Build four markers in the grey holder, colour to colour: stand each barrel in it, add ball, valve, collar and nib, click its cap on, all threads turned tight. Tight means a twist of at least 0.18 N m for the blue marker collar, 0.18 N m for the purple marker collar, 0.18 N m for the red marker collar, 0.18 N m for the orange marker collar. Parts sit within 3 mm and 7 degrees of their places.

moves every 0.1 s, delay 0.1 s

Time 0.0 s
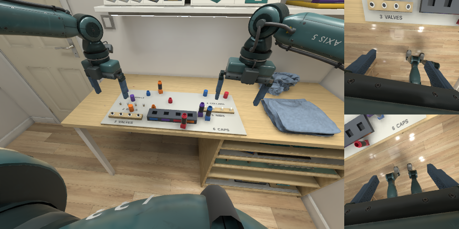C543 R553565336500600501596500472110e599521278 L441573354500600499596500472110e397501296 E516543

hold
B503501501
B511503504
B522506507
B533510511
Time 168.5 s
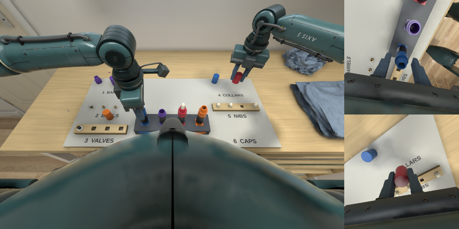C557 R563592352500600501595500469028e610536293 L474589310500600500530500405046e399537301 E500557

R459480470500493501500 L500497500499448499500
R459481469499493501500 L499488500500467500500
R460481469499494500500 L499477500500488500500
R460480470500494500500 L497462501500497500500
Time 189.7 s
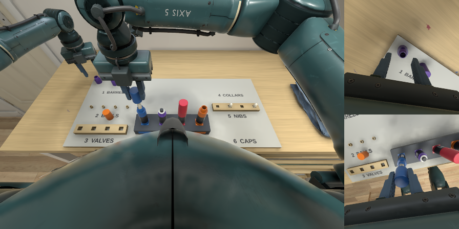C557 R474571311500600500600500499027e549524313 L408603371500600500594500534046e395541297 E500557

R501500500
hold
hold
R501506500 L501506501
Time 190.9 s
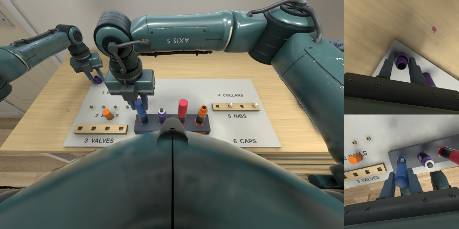C557 R474583311499600501600501499027e549530313 L409614372500600500594500534028e397546299 E500557

R501512500
R501513500
hold
R500504500
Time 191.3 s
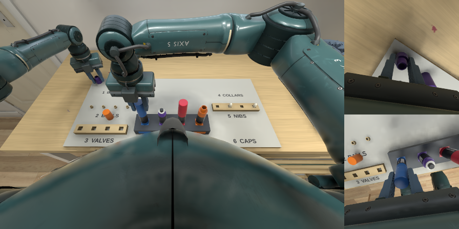C557 R474585311499600501600501499028e550531313 L409614372500600500594500534028e397546299 E500557

R501497500
R500493500
R500490500
R500492500
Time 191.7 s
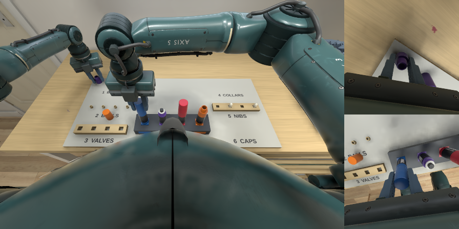C557 R474583311499600501600501499027e550530313 L409614372500600500594500534028e397546299 E500557

hold
hold
hold
R500507500
R500512500500500500519
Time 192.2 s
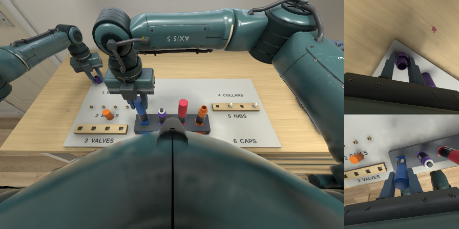C557 R474582311499600501600501499027e550530313 L409614372500600500594500534028e397546299 E500557

R500509500
hold
hold
hold
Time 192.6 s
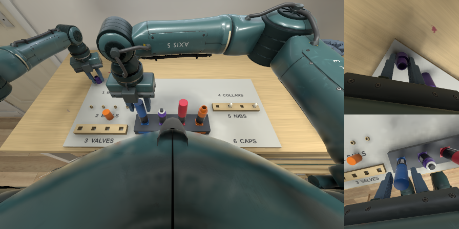C557 R474585311499600500600501499046e550531313 L409614372500600500594500534028e397546299 E500557

R500499500
R500497500 L500498500
R500489500 L500489500
R501479500 L501478499e495487499
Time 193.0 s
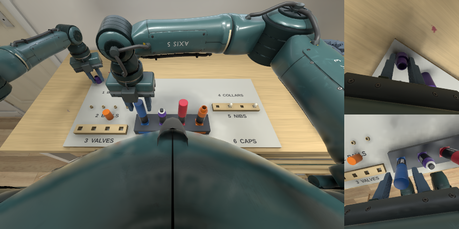C557 R474583311499600500600501499046e550530313 L409612372500600500594500534028e397545298 E500557

R502465500 L506464495
R505456501 L513456490500499500500
R513455504 L524459482500497500500
R524463507500500499480 L534469475499495500500
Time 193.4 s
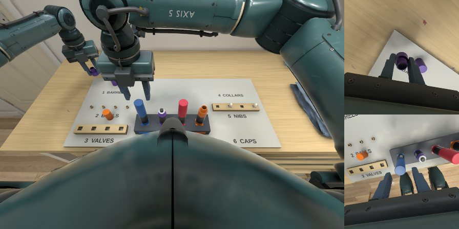C557 R477566311499600501600501499046e552522313 L415596368500600501593500536028e392538296 E500557

R536486510 L540478470499495500500
R544508511500500500500 L543484468500495500500e493493494
R547520512 L543486468500495499500e496491497
R547522512 L544486467499495499500e500494500
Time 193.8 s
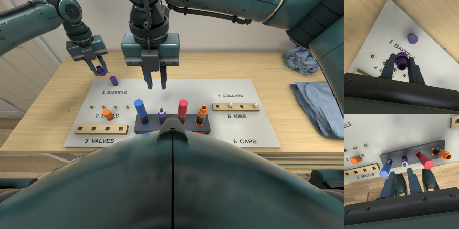C557 R494566316499600501600501499026e569523312 L432588354500600501590500543028e388535293 E500557

R547523512 L543487467499494499500e503496503
R547522512 L544486467499494499500
R547521512 L544486467499495500500
R546522512 L544486468500495500500
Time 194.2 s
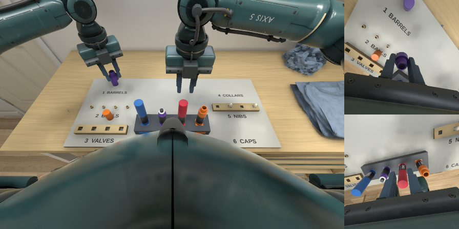C557 R515576321499600501600501499026e588530307 L451582340500600500587500550028e391533295 E500557

R546522512 L544487468500495500500
R547522512 L544487467499495499500
R547521512 L544486467499494499500
R547521513 L543486468499494500500e526489517
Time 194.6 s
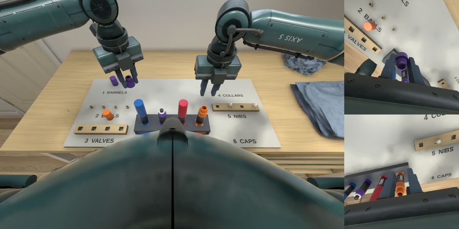C557 R535585326499600501600501499026e604535297 L470576326500600500582500557028e399531301 E500557

R547522512 L543487468500495500500e529487517
R546522512 L542491469500495499500e532490516
R542523511 L536504473499495499500
R536524509 L528517479
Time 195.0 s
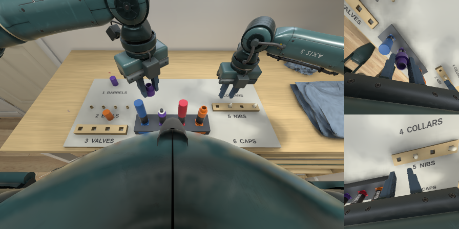C557 R554595331499600501600501499026e615539287 L487573313500600500578500563028e412527308 E500557

R523523507 L516523488500498500500
R511519503 L506521495
R504511501 L501513499
hold
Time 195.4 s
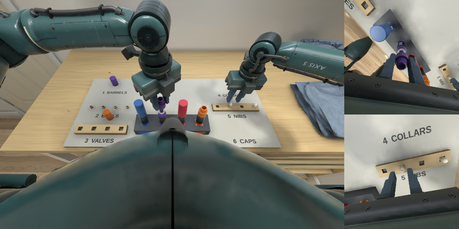C557 R561603333500600501600500499026e618541283 L491581309500600500577500564028e416531310 E500557

hold
hold
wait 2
L499506500
L499512500
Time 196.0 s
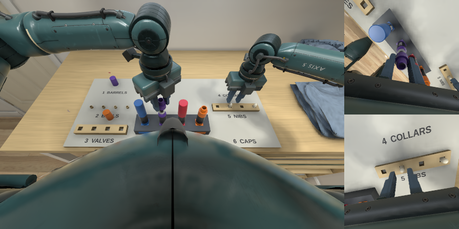C557 R561603333500600501600500499026e618541283 L491582310500600500577500564028e416531310 E500557

L499515500
L500515500
L500514500
L500511500500504500500
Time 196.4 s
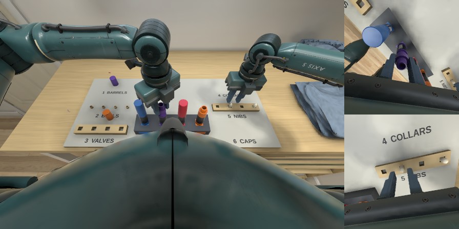C557 R561603333500600501600500499026e618541283 L491589310500600500577500564028e416535310 E500557

L500506500500522500500
L500502500500542500500
L500502500500553500500e501498500
L500502501500555500500
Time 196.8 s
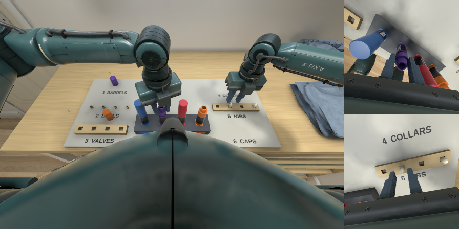C557 R561603333500600501600500499026e618541283 L491590310500600500598500518028e416535310 E500557

L500502501500555500500
L500502500501555500500
L500502500501555500500
L500502500501555500500e501496500
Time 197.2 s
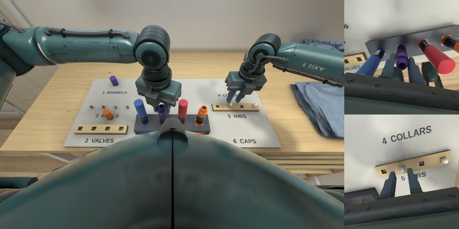C557 R561603333500600501600500499026e618541284 L491590310500600500581500442028e415535310 E500557

L500502500500555501500
L500502500500555501500
L500502500501555500500
L500502500501555500500
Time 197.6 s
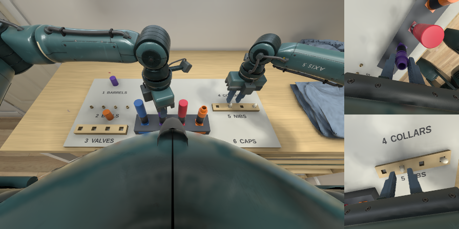C557 R561603333500600501600500499026e618541283 L491590310500600500514500401028e415534309 E500557

L500502500501555500500
L500502500501555501500
L500502500501556501500e501496501
Re500496501 L500502500500556500500
